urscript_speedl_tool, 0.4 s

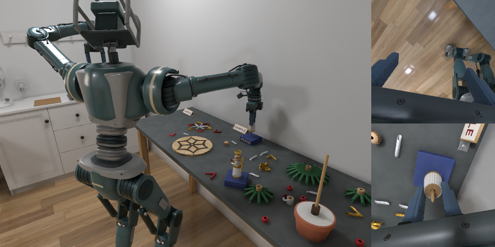R 342 479 1178, 0 100 0, 51 0 86, 27. L -533 182 1429, 0 100 0, 89 0 -46, 110. Base. Camera 594, -1 37 93, 100 3 0

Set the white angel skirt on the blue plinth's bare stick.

speedl(in_tool([0.001, 0.001, 0.072, 0.00, 0.00, 0.00]), a=5) # right
rq_move(199) # right
speedl(in_tool([0.000, 0.000, 0.000, 0.00, 0.00, 0.00]), a=5) # left
rq_move(0) # left
set_base([0.000, 0.000, 0.000])
